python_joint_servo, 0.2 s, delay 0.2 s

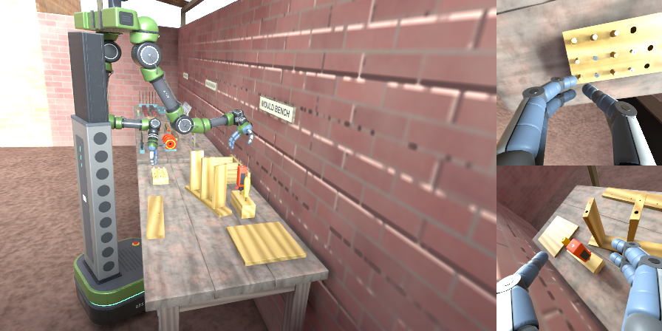R joints 11 23 78 -78 -97 -149, 473 -493 321, -65 -49 -58, -35 87 -35, 94, tips 0 -56 145, 12 55 147, -12 55 147. L joints -23 -21 108 38 -97 75, 258 74 83, 1 0 -100, -63 -78 0, 8, tips 0 13 145, 12 -12 147, -12 -12 147. Torso joints 749. Base. Camera -636 -1697 745, 67 68 -31, 73 -68 8
right.servo_j([0.195, 0.394, 1.366, -1.370, -1.698, -2.597])
right.gripper.move(0.094)
right.move_thumb(0.000, -0.056, 0.145)
right.move_index(0.012, 0.055, 0.147)
right.move_middle(-0.012, 0.055, 0.147)
left.servo_j([-0.394, -0.375, 1.878, 0.671, -1.692, 1.303])
left.gripper.move(0.008)
left.move_thumb(0.000, 0.013, 0.145)
left.move_index(0.012, -0.012, 0.147)
left.move_middle(-0.012, -0.012, 0.147)
torso.move(0.749)
base.move(0.000, 0.000, 0.000)

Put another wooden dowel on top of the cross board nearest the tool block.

right.servo_j([0.194, 0.393, 1.366, -1.370, -1.698, -2.597])
right.move_thumb(0.000, -0.057, 0.146)
left.servo_j([-0.393, -0.370, 1.853, 0.672, -1.682, 1.298])
left.move_index(0.012, -0.012, 0.146)
